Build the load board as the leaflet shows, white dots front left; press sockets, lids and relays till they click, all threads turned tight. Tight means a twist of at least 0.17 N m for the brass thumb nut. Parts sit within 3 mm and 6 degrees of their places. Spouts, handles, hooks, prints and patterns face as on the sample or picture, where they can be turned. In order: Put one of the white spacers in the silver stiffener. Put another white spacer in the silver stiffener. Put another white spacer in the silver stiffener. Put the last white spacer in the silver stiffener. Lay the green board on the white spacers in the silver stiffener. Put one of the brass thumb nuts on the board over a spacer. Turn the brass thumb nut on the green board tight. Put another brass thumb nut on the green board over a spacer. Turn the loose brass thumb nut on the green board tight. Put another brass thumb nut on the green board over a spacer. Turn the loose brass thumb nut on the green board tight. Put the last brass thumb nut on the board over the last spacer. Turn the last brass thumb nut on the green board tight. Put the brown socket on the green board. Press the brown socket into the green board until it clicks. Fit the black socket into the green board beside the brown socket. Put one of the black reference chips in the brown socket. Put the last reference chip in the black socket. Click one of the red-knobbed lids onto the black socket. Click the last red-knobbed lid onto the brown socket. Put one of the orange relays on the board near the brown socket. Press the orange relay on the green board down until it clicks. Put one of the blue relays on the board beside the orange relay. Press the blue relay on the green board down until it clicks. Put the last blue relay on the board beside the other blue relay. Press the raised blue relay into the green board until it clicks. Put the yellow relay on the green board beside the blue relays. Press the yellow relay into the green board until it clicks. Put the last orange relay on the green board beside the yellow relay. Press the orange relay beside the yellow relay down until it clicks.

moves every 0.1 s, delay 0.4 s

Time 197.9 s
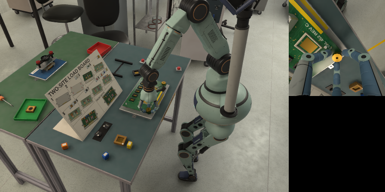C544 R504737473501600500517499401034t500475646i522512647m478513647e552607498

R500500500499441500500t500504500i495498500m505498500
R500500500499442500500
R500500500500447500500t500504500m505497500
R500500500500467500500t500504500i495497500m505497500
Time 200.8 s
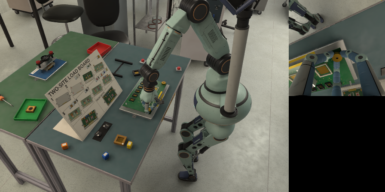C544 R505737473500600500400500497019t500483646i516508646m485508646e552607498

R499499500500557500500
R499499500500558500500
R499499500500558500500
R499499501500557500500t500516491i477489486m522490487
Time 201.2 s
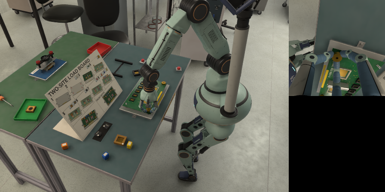C544 R505737472500600500434501575019t500483646i516508646m485508646e552607498

R499499501501558500500t500506497i492496496m508496496
R499499501501549500500t500499500i501500500m499500500
R499500501500509500500t500497500i503501500m498502500
R499500501499466500500t500495500i504502500m497502500
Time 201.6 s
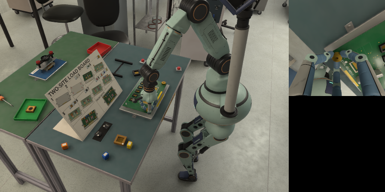C544 R505737472500600499515501599019t500483646i516509646m484508646e552607498

R500500500500446500500
R500500500500442500500t500498500
R500500500500443500500t500499500i502501500m498502500
R500500500500443500500t500499500i501501500
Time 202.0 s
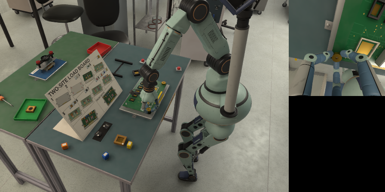C544 R504737472500600500550500587025t500480646i518510646m481509647e552607498

R500500500500442500500i501501500
R500500500500442500500
R500500500500442500500t500499501
R500500500500442499500
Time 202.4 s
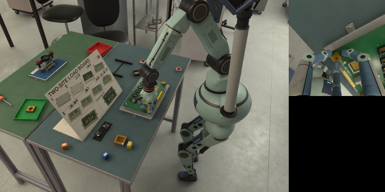C544 R504737473500600500466500594031t500477646i521511646m480511647e552607498

R500500500500443499500
R500500500499442500500
R500500500499442500500
R500500500500442500500
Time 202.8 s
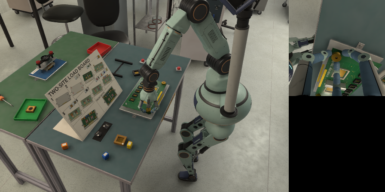C544 R504737473500600500406500534033t500476646i521512646m479512647e552607498

R500500500500443500500
R500500500500443500500
R500500500500443500500
R500500500500442500500
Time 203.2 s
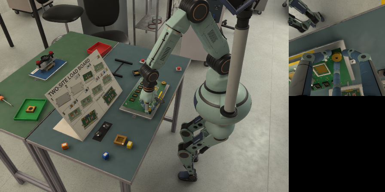C544 R504737472500600499414500449033t500475647i521512646m479512647e552607498

R500500500500442500500
R500499500500442500500
R500499500500442500500
R500500500500442500500
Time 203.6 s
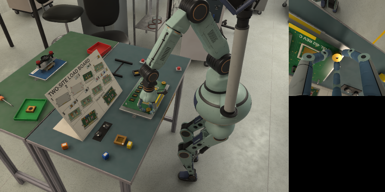C544 R504737472501600500484500401033t500475647i521512646m479512647e552607498

R500500500500443500500
R500500500499443500500t500506500i496498500m505498500
R500500500499443500500
R500500500500447500500t500506500i496498500
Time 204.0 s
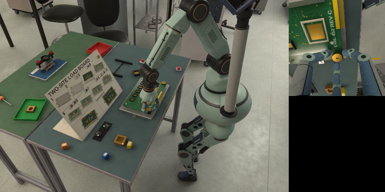C544 R504737473501600500566499425033t500475647i521512646m479512647e552607498

R500500500500467500500t500506500i496498500m505497500
R500500500500488500500t500506499i496498500m501500499
Rt500505498i495497498m506497497
Rt500513493i484490491m518490490
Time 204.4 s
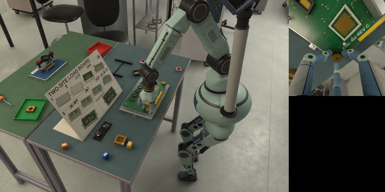C544 R504737472501600500599499511025t500480647i518510647m482510647e552607498

R500500500500504500500t500517490i480487486m523487486
R500500500500524500500i480488487m522488487
R500500501500546500500i481488488
R500499501500556500500t500517491i479488487m522488487
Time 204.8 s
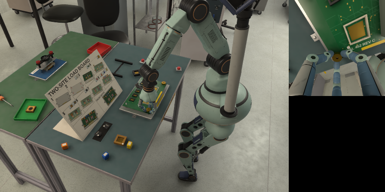C544 R504737472501600500598499521022t500483647i516510647m482510647e552607498

R501499500500557500500t500519490i477486485m524486485
R501499500501557500500t500521488i474485482m527485482
R500499500501558500500t500522487i473485480m528485481
R500499500500558500500
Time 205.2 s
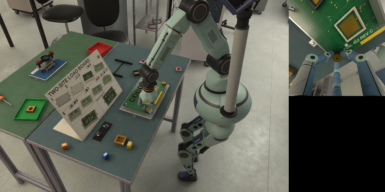C544 R504737472501600499593499464020t500484646i516509646m484509646e552607498

R500499500500558500500m527485482
R500499500500558500500
R500499499500558500500
R500499499500558500500
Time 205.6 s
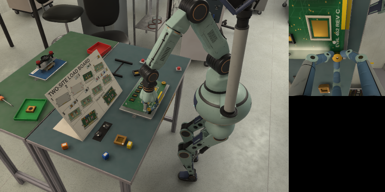C544 R504737473501600500543500410019t500484646i516509646m485509646e552607498

R500499499500557500500
R500499499500557500500
R499499499500558500500
R499499499500558500500
